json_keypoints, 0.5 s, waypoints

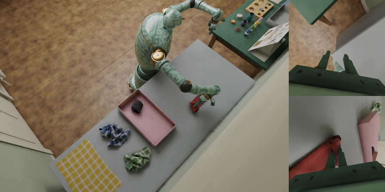R 480 -466 837, -51 -47 -72, -53 -48 70, 9. L 536 305 930, -1 0 -100, 7 -100 0, 42. Base. Camera 157 -1112 2322, -8 40 -91, 98 19 0
{"right": {"points": [541.3, -409.4, 923.0, 487.4, -459.1, 826.8, 471.7, -473.2, 847.4]}, "left": {"points": [537.0, 305.1, 1049.6, 538.5, 273.7, 929.7, 534.1, 336.0, 929.5]}, "base": [0.0, 0.0, 0.000]}

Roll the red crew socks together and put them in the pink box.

{"right": {"points": [549.3, -367.5, 912.5, 500.7, -434.1, 824.4, 491.0, -447.5, 843.6]}, "left": {"points": [536.9, 305.4, 1049.6, 538.4, 273.8, 929.7, 534.0, 336.1, 929.5]}}
